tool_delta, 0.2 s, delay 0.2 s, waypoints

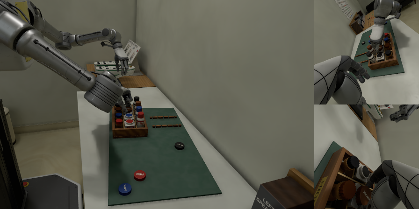R -126 549 1080, 40 91 -10, 22 1 97, 25, tips 14 21 134, 16 78 135, 7 47 71, -11 44 63. L -211 425 1369, 0 100 0, -64 0 77, 60, tips 12 -13 134, 26 -89 136, 7 -89 135, -11 -44 71. Base. Camera 636, 3 43 90, 100 -7 0

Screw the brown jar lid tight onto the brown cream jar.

R500502502527499560486t501516497i502485497m500501496r500503497 L500499500500500499501t500500500i500500500m500500500r500500500 B500501500
